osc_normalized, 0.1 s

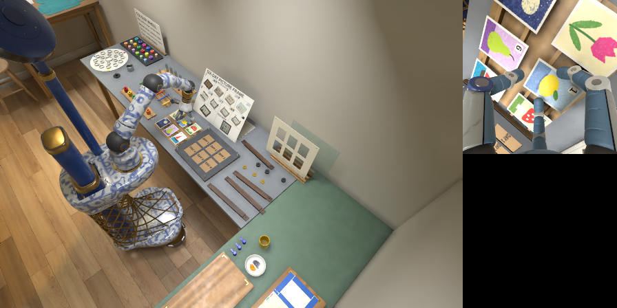R 475 173 853, -35 -7 -93, 92 18 -36, 58, tips 0 -35 146, 34 17 146, -34 17 146. Base. Camera 48 -1035 2186, 33 49 -81, 83 -56 0

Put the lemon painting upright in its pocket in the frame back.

[0.003, -0.007, 0.060, 0.000, 0.000, 0.000, 0.39, 0.000, 0.000, 0.000, 0.000, 0.000, 0.000, 0.000, 0.000, 0.000, 0.000, 0.000, 0.000]
